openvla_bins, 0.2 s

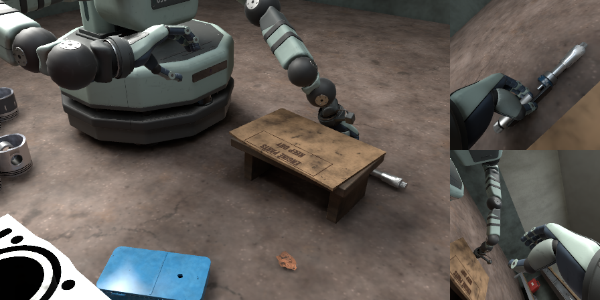R -75 -157 759, 70 34 63, 36 -93 10, 44, tips 13 11 105, 18 67 106, 3 68 105, -10 68 102. L 314 24 1102, 1 98 21, -78 14 -61, 12, tips 14 -26 104, 18 -48 105, 4 -53 105, -10 -51 102. Camera 624, 0 -85 -53

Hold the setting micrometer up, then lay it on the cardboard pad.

128 128 128 128 128 128 138 128 128 128 128 128 128 128 128 128 128 128 128 129 116 123 128 128 128 0 128 128 128 128 128 128 128 128 128 128 128 128
